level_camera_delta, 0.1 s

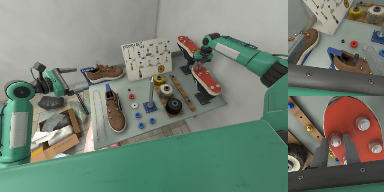R 392 570 630, 0 100 1, 100 0 -8, 27. L -316 412 375, 60 44 67, 61 29 -74, 110. Base. Camera 764, 0 83 55, 100 0 0

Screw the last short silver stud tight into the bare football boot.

R500499501500474500473 L500500500500500500500 B500500500
